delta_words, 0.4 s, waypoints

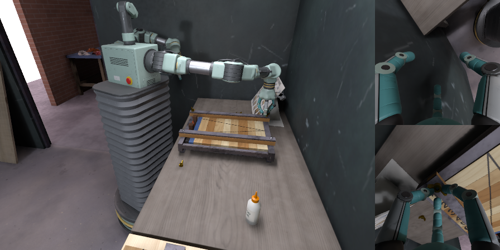R 438 530 1108, 0 100 0, -99 0 -16, 20, tips 0 -16 146, 19 8 147, -15 9 145. L -54 442 1667, 20 97 14, -28 20 -94, 100, tips 0 58 147, 51 -29 146, -50 -29 147. Base. Camera 663, -1 48 88, 100 3 0

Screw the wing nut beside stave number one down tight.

R right 5 down 1 away 1 cw 28 open 1t500498501i496500499m500500500 L right 0 open 1t500500500i500500500m499500500 B500500500
